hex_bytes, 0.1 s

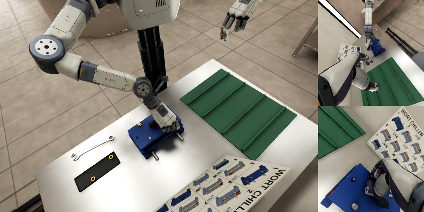R -26 661 355, -2 100 0, 73 1 -69, 13, tips 17 27 107, 17 66 108, 6 44 74, -10 41 65, -22 40 58. L 244 398 610, 0 100 0, 78 0 63, 70, tips 15 -5 125, 24 -89 125, 6 -89 125, -10 -40 66, -22 -40 59. Base. Camera 745, -9 82 57, 99 10 0

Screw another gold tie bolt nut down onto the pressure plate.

8027FF7F57EB8097DBDE380080080080080080080080080080080080080080080080080080080080080044A800800800800800800800800800800800800800800800800800800
